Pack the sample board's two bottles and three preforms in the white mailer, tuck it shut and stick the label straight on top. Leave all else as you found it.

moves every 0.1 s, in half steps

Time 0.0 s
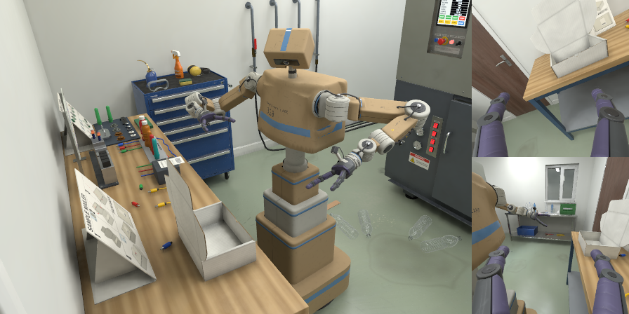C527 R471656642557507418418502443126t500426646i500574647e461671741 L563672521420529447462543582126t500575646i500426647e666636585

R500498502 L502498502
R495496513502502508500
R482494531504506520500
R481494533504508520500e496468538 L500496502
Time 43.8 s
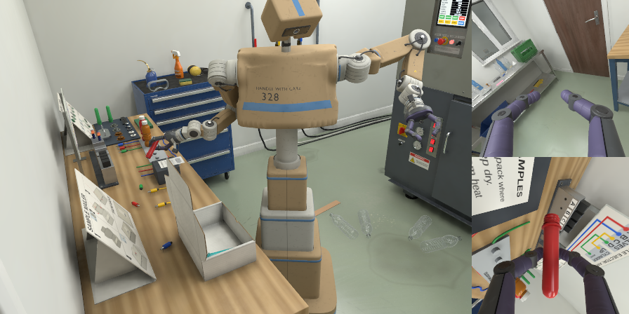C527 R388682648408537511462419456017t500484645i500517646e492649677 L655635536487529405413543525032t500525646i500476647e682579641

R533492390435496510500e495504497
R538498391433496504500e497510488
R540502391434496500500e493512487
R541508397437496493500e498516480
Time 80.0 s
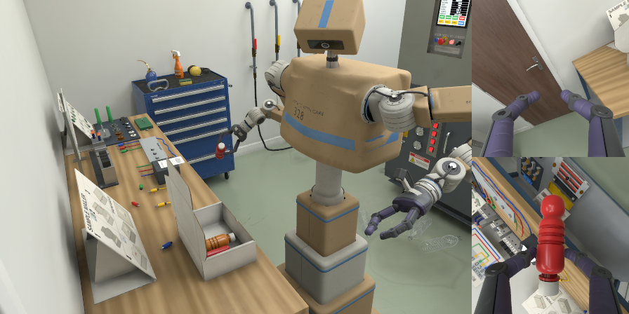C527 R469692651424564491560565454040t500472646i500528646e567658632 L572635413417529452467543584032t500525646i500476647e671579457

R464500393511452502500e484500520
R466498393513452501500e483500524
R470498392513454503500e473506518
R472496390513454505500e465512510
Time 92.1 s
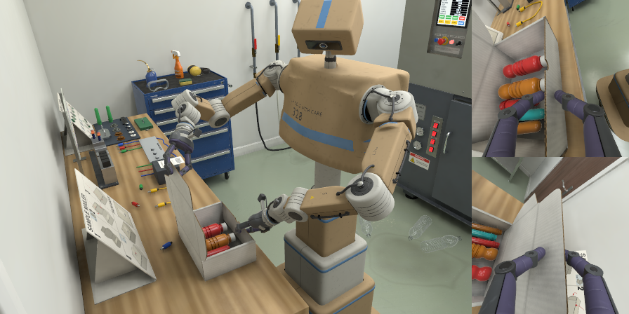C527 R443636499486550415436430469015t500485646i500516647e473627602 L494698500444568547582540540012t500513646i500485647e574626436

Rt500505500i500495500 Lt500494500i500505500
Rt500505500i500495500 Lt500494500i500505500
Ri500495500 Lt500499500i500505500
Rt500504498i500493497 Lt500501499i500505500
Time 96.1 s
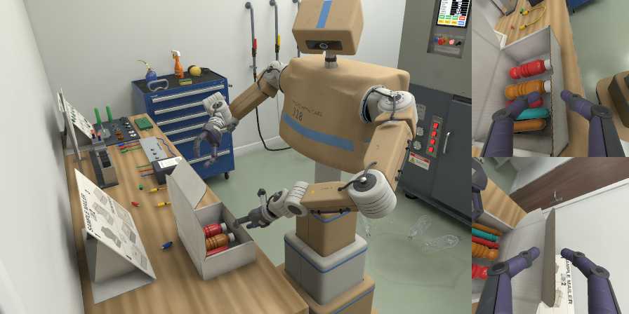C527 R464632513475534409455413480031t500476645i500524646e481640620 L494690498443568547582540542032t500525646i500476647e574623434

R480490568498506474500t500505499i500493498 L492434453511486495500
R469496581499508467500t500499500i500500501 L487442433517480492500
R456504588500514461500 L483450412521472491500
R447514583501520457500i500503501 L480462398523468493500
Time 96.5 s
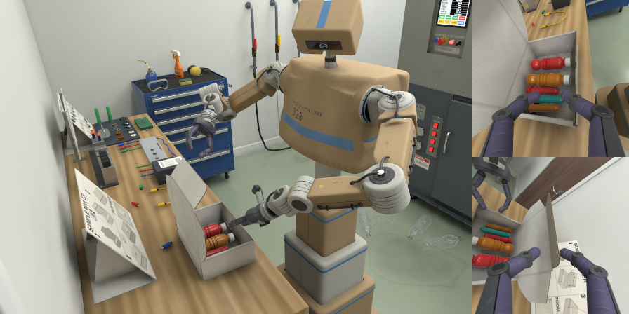C527 R456633529476539411434427485031t500476646i500523647e480634634 L490679483439565546575530559032t500525646i500476647e580616428

R440530573500522455500 L478472392523466493500
R434542564498526453500 L478476388523464495500e526488486
R428556553498528453500 L476476389524462497500
R428564544496530454500 L474474393524460499500
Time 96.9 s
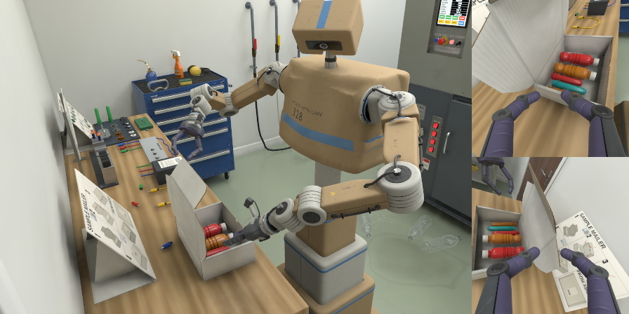C527 R442643541475547415412453500032t500475646i500524647e483632644 L485674460430560540558515580032t500525646i500476647e587614425

R434570533494530454500 L466474403525462503500
R440578523492530455500 L457474415526464505500
R447580510491528457500 L456476438522470505500
R455580500489528459500 L462482459515478505500
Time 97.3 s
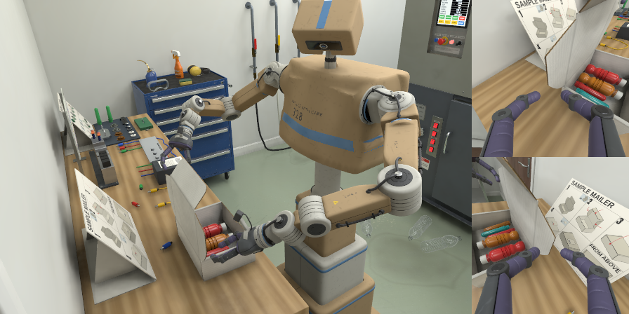C527 R429659545474550417403484521032t500475646i500524647e485636641 L476670444421552532538501593032t500525646i500476647e587616426

R466570493490524465500 L477488478
R479550490494516475500 L493492495502496502500
R492524493497508488500 L502494502
R500506498499504496500
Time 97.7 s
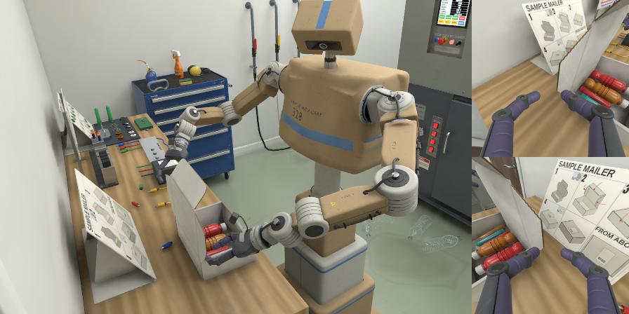C527 R425669544474550418405500530032t500475646i500524647e485640636 L474669442419551530535499594032t500525646i500476647e585616426

hold
hold
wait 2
R504496499
hold
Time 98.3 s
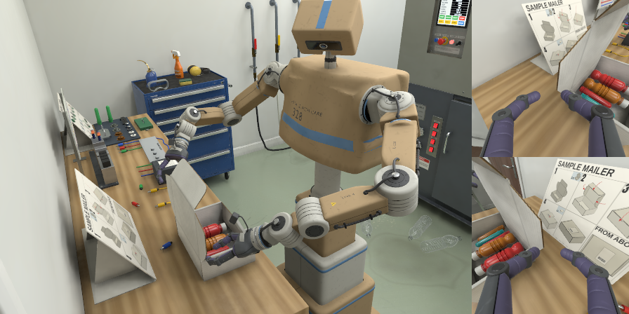C527 R425669544474550418405500531032t500475646i500524647e485640636 L474669442419551530535499594032t500525646i500476647e585616426

R504496499
hold
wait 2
R502496489 L493496514498498502500
R503496475 L483496526
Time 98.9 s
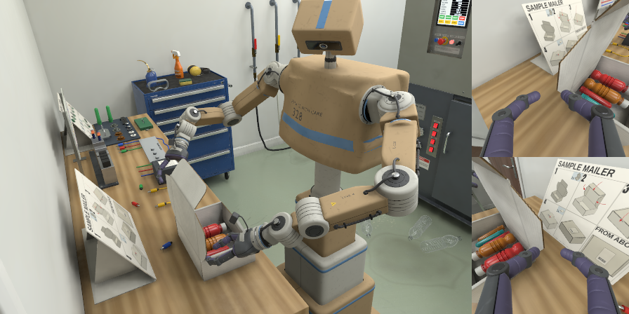C527 R425669543474550418405500531032t500475646i500524647e485640635 L474669442419550530534500594032t500525646i500476647e585617427

R509498465498500502500 L478496538e472502512
R514498462 L480498539e472500512
R517498468 L483496536
R517496474 L488496531
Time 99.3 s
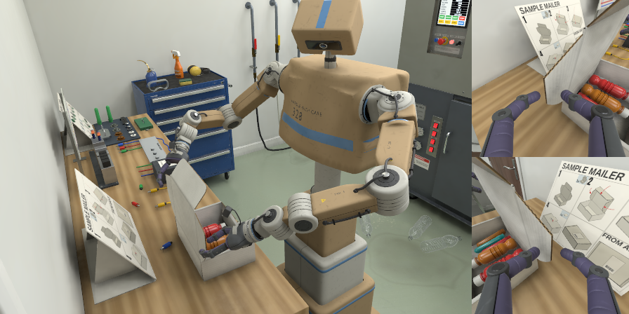C527 R427669535473550417405500531032t500475646i500524647e485642630 L469669450418550529534500594032t500525646i500476647e581617429

R511496485 L494496520
hold
hold
Rt500504501i500495500 Lt500495500i500505500
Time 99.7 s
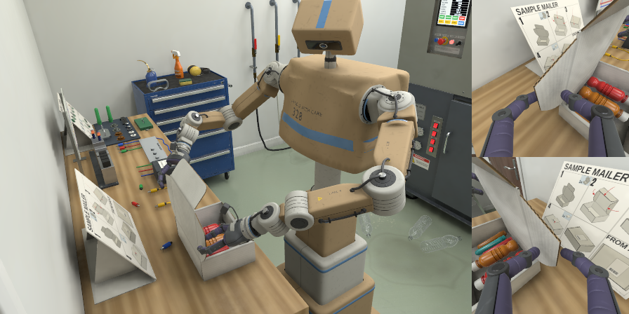C527 R428669533473550417405500531032t500475646i500524647e485643629 L467669452418550529534500594032t500525646i500476647e579618429

hold
Rt500504500i500495500 Lt500495500i500505500
Rt500506500i500495500 Lt500495500i500505500
Rt500506500i500495500 Lt500495500i500505500
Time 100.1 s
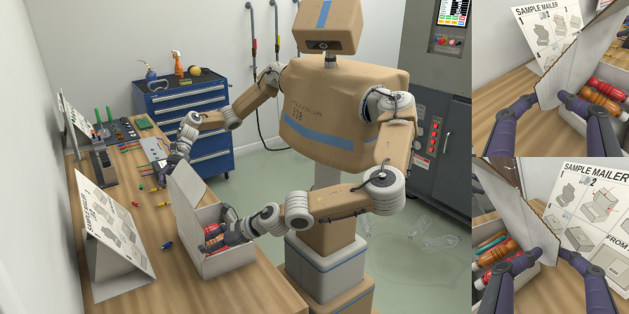C527 R428669533473550417405500531022t500480646i500518647e485643629 L467669452418550529534500594020t500519646i500482647e579618429

Rt500505500i500495500 Lt500495500i500505500
Rt500506500i500495500 Lt500495500i500505500
Rt500506500i500495500 Lt500495500i500505500
Rt500506500i500495500 Lt500495500i500506500
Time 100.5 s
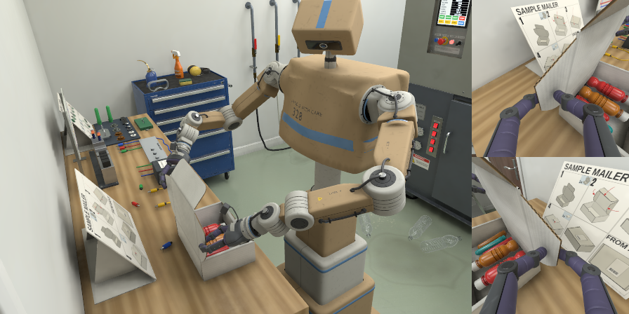C527 R428669533473550417405500531009t500487647i500513647e485643629 L468669452418550529534500594009t500512646i500487647e580618429

Rt500500499i500494500 Lt500495500i500501499
Rt500504498i500494498 Lt500499500i500503499
Rt500509496i500488494 Lt500496498i500510496
Rt500514494i500483491 Lt500491495i500518492
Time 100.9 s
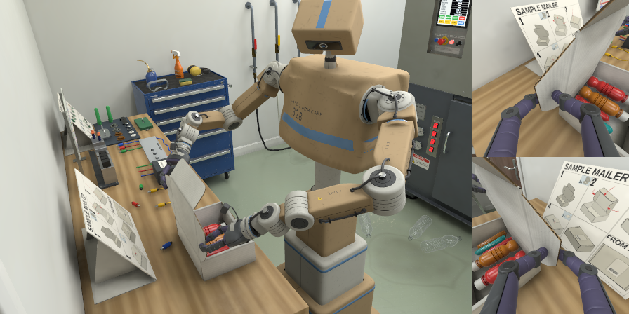C527 R428669533473550417405500531004t500489646i500510647e485643629 L468669452418550529534500594005t500510646i500488647e580618429

Rt500514494i500483491 Lt500488494i500521490
R504496501500502500500i500482491 L504496501500496500500i500518491
R507496503500514500500 L505496503500486500500t500488494
R509496502500526500500 L507496505500474500500e513526505
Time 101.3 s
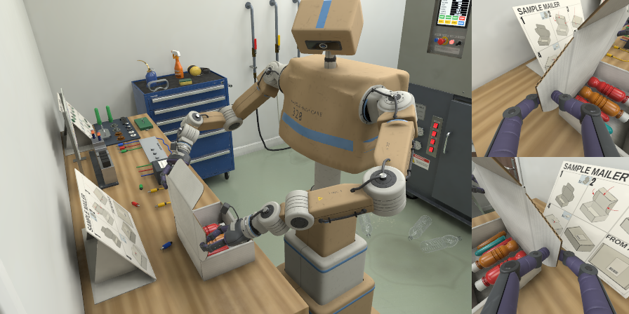C527 R428669533471550418406500534002t500491645i500509646e486644630 L467669453417550526530500595001t500509645i500491646e580618429

R511496504500534500500 L510498508500466500500
R515496503500536500500e531528501 L512498510500464502500e513544513
R519498504500538500500 L515498511500462502500e512548518
R523498503500540502500 L520498516500460500500e507550523
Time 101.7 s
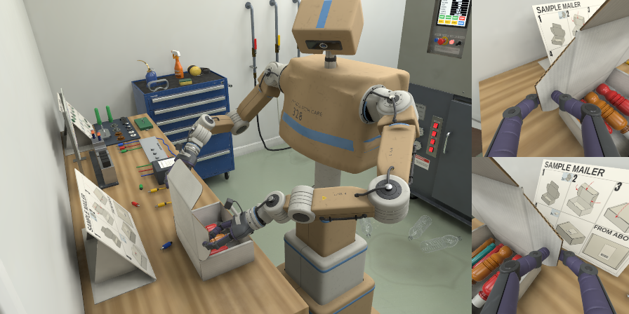C527 R430669534452550428417500555003t500491646i500510647e493650630 L469669454413550506507500600002t500509645i500491646e584626431

R529498502498540502500 L521498520498460500500e500550529
R533498501498540500500 L520498524498460500500e496554536
R536498496500534500500 L519498529500466500500e493550541
R537498492500524500500 L517498533500476500500e492544539
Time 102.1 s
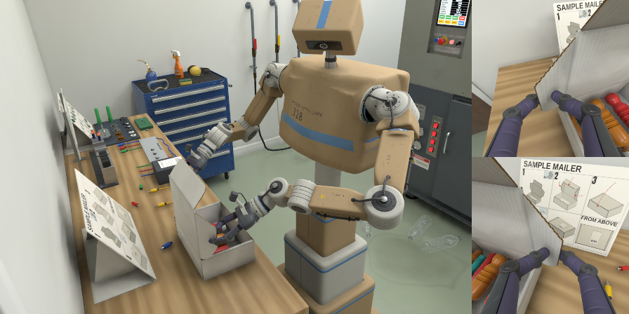C527 R436669534435550443434500575002t500491645i500510647e502657627 L473669458415550483481500598002t500509645i500490646e584637438

R539498489500508500500 L514500538500492500500e501534531
R538500488500494500500 L513500540500506502500e507528521
R537500482500486502500 L509500541500516502500e506516511
R534500478498482500500 L505500542498520500500
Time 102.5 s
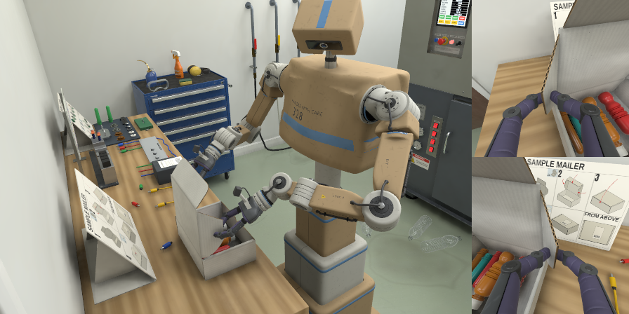C527 R442669532435550443434500575000t500493645i500508646e505658627 L475669464415550482480500598000t500507644i500492645e585642442

R528500478498482500500 L500500539498520500500
R522500481500484500500 L499502533500516500500
R522504487500490500500 L502504526
R523508493 L507508523500504500500
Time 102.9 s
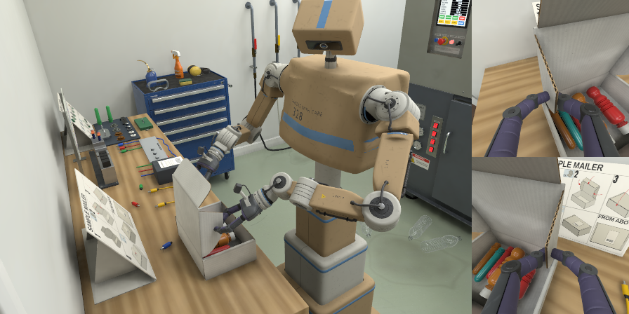C527 R448670528441550436426500568000t500493645i500507645e505659627 L475670472414550492491500600000t500508645i500492645e585643443

R524514499500496502500 L515514521498504500500
R526520505501494504500 L521520520497506503500
R523522509502490510500i500485493 L522526516493512506500
R523528511503486516500 L521530514485518507500i500516494
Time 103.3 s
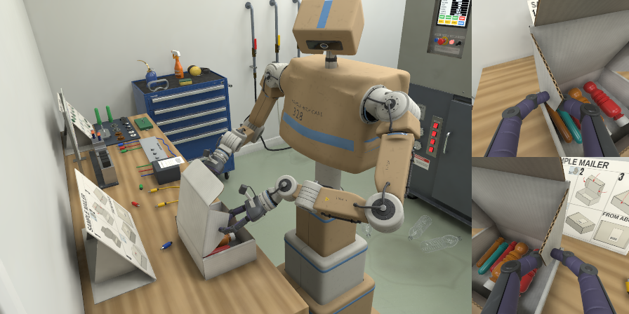C527 R452674529442548435424497565000t500492646i500507645e509659630 L479674474412548493494503600000t500508645i500491645e588644443

R521528510503482522500 L521530512481520508500t500489495i500518493
R521530510503480522500 L519532512482518510500
R517530511504482520500 L516532509482518510500
R514530509504482520500e502490526 L516532507481518508500e516500497
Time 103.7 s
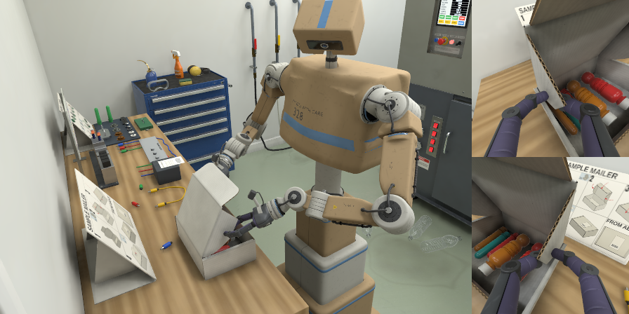C527 R456679531443542429419485556001t500492646i500509645e512659637 L483679476409541498505515599001t500508645i500490646e593646442

R512526508502484518500e499490523 L515528505485516507500e511498495
R510522508501488514500 L511524504489514506500
R507512505502492508500 L507516505
L505508503496504501500
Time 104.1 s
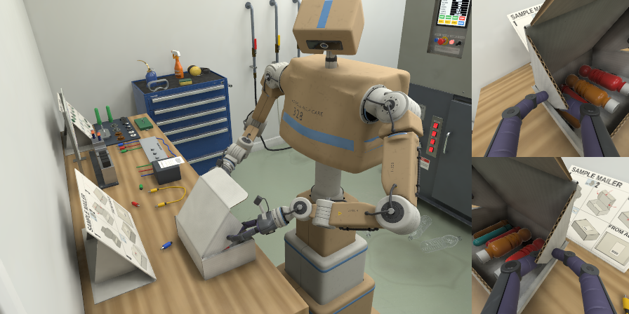C527 R457683533444536425417476550002t500491646i500509645e513658640 L485683476407537502511524597002t500508646i500490646e596646442

R504502499
hold
L502498502500500500500
hold
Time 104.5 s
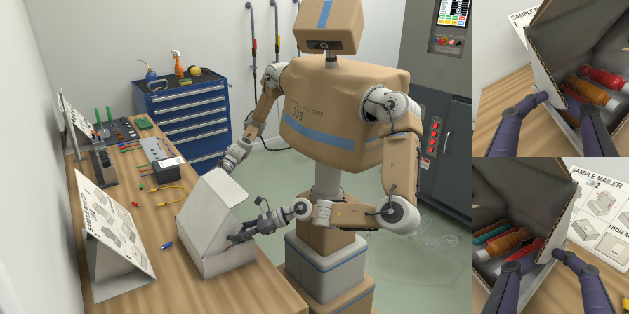C527 R457683533444536425417476550002t500491646i500509645e513658640 L485683476407536500510524596002t500508646i500490646e596647443

hold
L502498502
L502498502500500500500
hold
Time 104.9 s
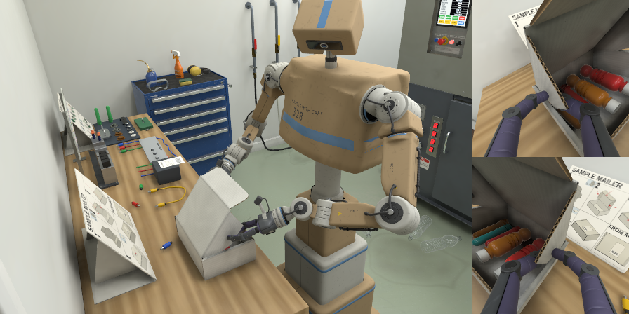C527 R457683533444536425417476550002t500491646i500509645e513658640 L485683476407536500509524597002t500508646i500490646e596647443

hold
hold
Li500518491
Lt500495497i500509496
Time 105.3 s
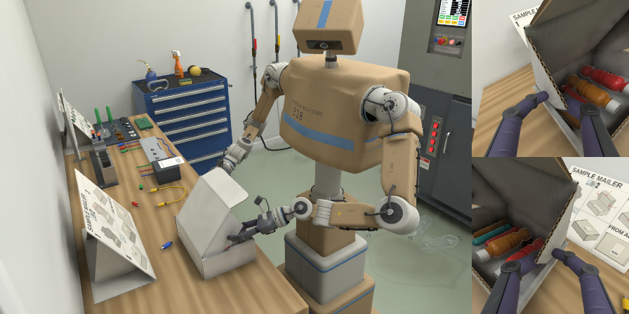C527 R457683533444536425417476550002t500491646i500509645e513658640 L485683476407536499509524597002t500508646i500490646e596647443

Lt500501500i500499500
Lt500502500i500498500
Lt500504500i500495500
Lt500504500
hold
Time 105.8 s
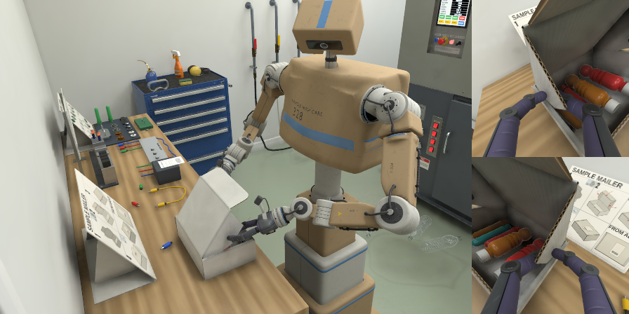C527 R457683533444536425417476550002t500491646i500509645e513658640 L485683476407536500509524597010t500513646i500486646e596647443

Lt500502500i500499500
L502496500t500502500i500499500
L511500504500504498500t500514500i500487500
L523506511500506498500t500525500i500476500
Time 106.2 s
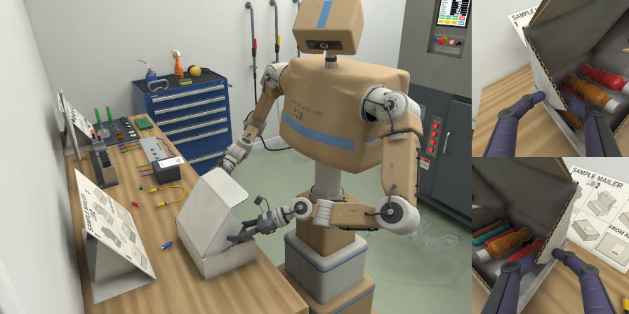C527 R457683533445536425417476550002t500491646i500509645e513658640 L485683476407536500510524597014t500515646i500485646e596647442

L539508518498506498500
L550502522496504499500i500486500
L559484516489510498500
L558460504477520499500
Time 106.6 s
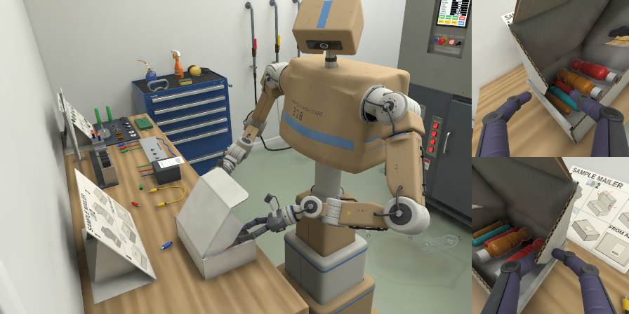C527 R457683533445536425417476550002t500491646i500509645e513658640 L495683480408538504516528595061t500539646i500462646e603646441

L551434489467530497500
L544412478458540497500e526398423
L531396475452548498500e516376423
L518390478452554496500
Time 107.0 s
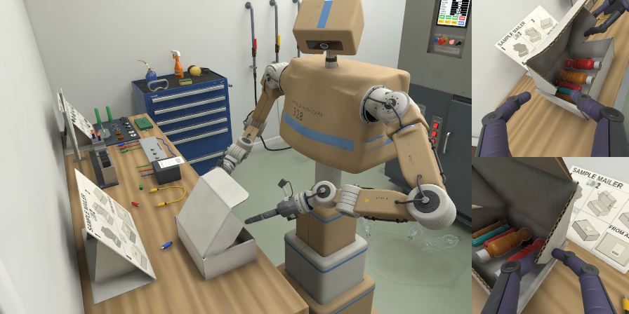C527 R457683533445536425417476550002t500491646i500509645e513658640 L503667477411542517539552576062t500539646i500461647e609628427

L496392491458554495500
L474398502463554492500
L452416523476546485500
L433432541487536480500
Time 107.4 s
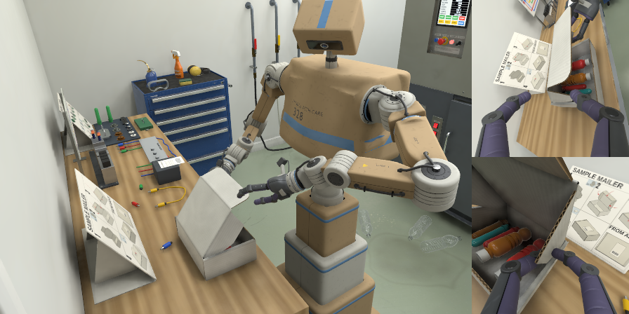C527 R457683532445536425417476550002t500491646i500509645e513658640 L499648478423553535563564543062t500539646i500461647e599609421

L426454563497524478500e365446528
L425474580505514476500
L431492589510504473500
L438504591514498472500
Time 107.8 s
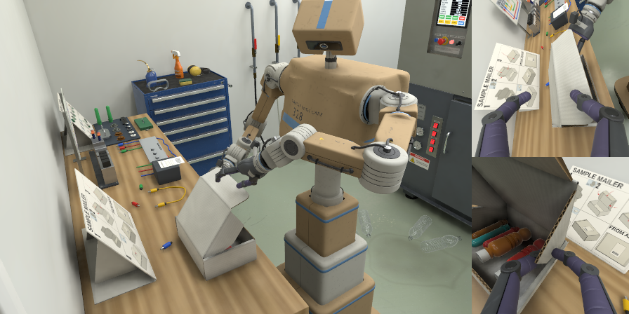C527 R457683532445536425417476550002t500491646i500509645e513658640 L484643493437563545578551536062t500539646i500461647e573601429

L452508580511494477500
L466508561509494484500
L482506539506494490500
hold
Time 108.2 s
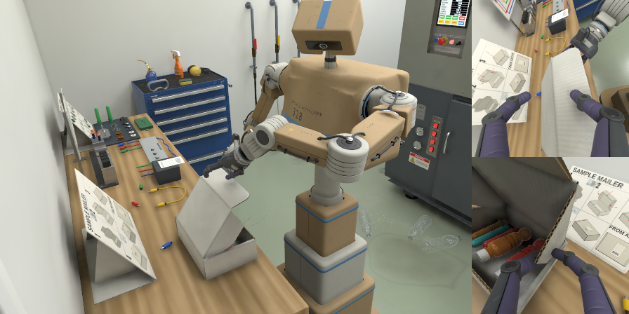C527 R457683533445536425417476550001t500491646i500509645e513658640 L476645506445568548583538542062t500539646i500461647e559600439

hold
hold
L502496500
hold
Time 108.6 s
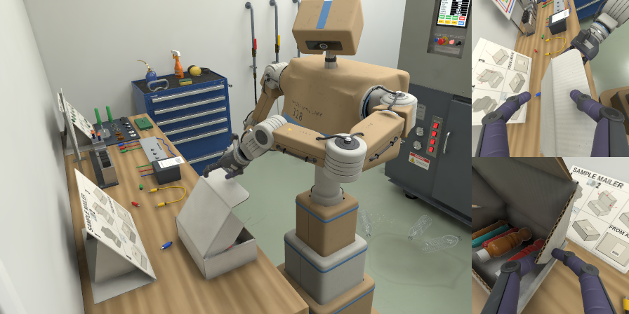C527 R457683533445537425417476550002t500491646i500509645e513658640 L476645506444568548582538543062t500539646i500461647e558600440

Rt500514493i500481491 L504504501502500500500t500502500i500498500
Ri500480491 L509530502505498495500
L511552504508498488500e499522504
L507554503509498484500
